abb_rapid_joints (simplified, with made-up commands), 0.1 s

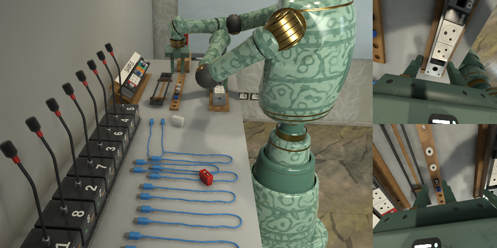R joints 75 11 -70 67 103 -117 -18, 556 -68 923, 0 0 -100, -95 -31 0, 34. L joints 57 2 -75 99 101 -134 -113, 355 -54 887, 0 0 -100, -93 -38 0, 63. Torso joints 346. Base. Camera -71 1377 1474, 33 -82 -47, -93 -38 1
T_ROB_R: MoveAbsJ [74.9,10.8,-70.1,66.6,103.4,-116.8,-18.0], v10, fine, tool0;
T_ROB_R: g_MoveTo 33.7;
T_ROB_L: MoveAbsJ [57.4,2.4,-74.6,98.8,101.2,-134.2,-112.7], v10, fine, tool0;
T_ROB_L: g_MoveTo 62.7;
Set_torso [345.7];
Set_base [0.0,0.0,0.0];

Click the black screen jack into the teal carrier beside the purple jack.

T_ROB_R: MoveAbsJ [71.6,7.4,-70.9,63.1,97.5,-111.9,-20.8], v300, fine, tool0;
T_ROB_L: MoveAbsJ [59.8,12.5,-74.4,109.2,107.3,-134.8,-99.7], v500, fine, tool0;
Set_base [0.0,-0.1,0.0];
